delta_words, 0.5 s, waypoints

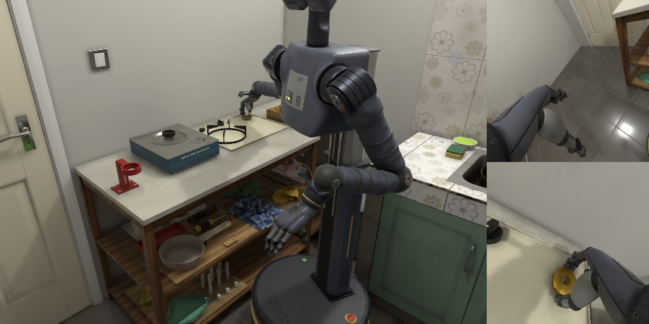R 4 706 2049, -1 100 1, -52 -1 86, 52, tips 15 9 124, 24 76 125, 7 77 125, -10 40 61, -20 39 55. L 112 662 824, 0 100 0, 93 0 36, 96, tips 15 12 123, 21 -106 124, 4 -106 125, -13 -107 122, -28 -104 102. Base. Camera 729, -1 44 90, 100 2 0

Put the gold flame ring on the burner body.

R up 50 close 14t501515499i499492499m500493499r500501497l500501498 L up 1
